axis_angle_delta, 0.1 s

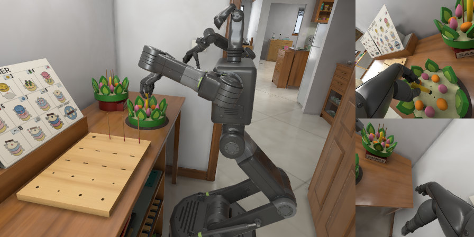R 283 -413 273, 0 0 -100, 93 -37 0, 96, tips 15 -12 123, 21 106 124, 4 106 125, -13 107 122, -28 104 102. L 454 -76 148, 1 3 -100, -71 -71 -3, 7, tips 16 -36 124, 24 -58 125, 5 -59 126, -10 -43 56, -22 -42 51. Base. Camera 25 1026 536, 20 -89 -40, -97 -24 5

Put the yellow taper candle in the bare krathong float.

right position: 0.0 0.0 0.0; rotation: -0.82 -0.57 -0.01 0.1
left position: -0.1 0.1 -0.6; gripper: 0.0; thumb: 0.1 -1.0 -0.3; index: -0.1 0.5 -0.1; middle: 0.0 0.6 -0.2; ring: 0.0 0.0 0.0; little: 0.0 0.0 0.0
base: 0.0 0.0 0.0
